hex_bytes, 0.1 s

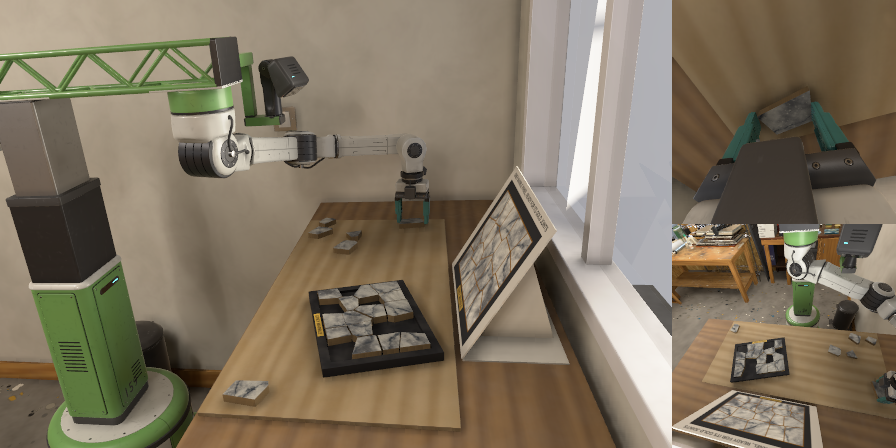R 200 572 1540, 0 100 0, -95 0 31, 74. Base. Camera 605, -3 35 94, 100 7 0

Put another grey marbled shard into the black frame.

8097FE780800800800517800800800
